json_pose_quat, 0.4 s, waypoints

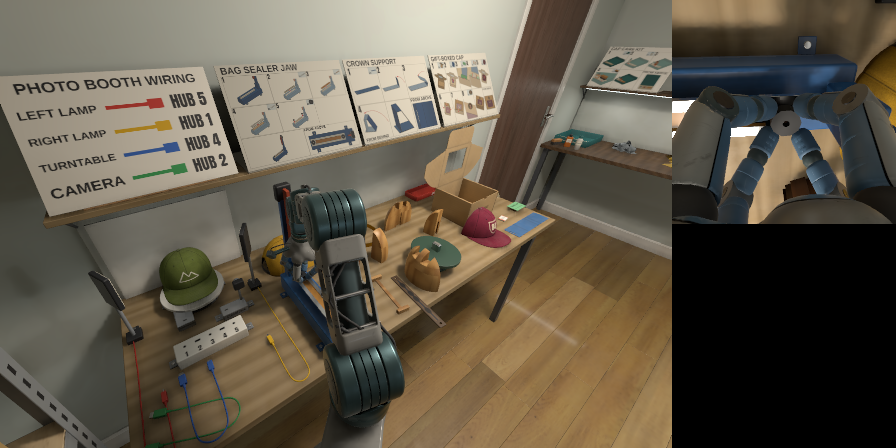R 505 -385 107, 11 -4 -99, 46 -88 9, 27, tips 0 -22 158, 25 0 158, 0 24 158, -21 0 158. Base. Head -52 33. Camera -6 93 750, 51 -66 -55, -79 -61 0
{"arm": {"position": [0.505, -0.385, 0.107], "rotation": [0.032, 0.969, 0.238, 0.050], "gripper": 0.027, "thumb": [0.000, -0.022, 0.158], "index": [0.025, 0.000, 0.158], "middle": [0.000, 0.024, 0.158], "ring": [-0.021, 0.000, 0.158]}, "base": [0.000, 0.000, 0.000], "head": [-0.911, 0.580]}

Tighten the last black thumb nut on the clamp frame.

{"arm": {"position": [0.506, -0.385, 0.107], "rotation": [0.034, 0.991, 0.124, 0.047], "gripper": 0.007, "thumb": [0.000, 0.003, 0.144], "index": [-0.011, 0.000, 0.136], "middle": [0.000, -0.015, 0.134], "ring": [0.013, 0.000, 0.136]}, "head": [-0.911, 0.583]}
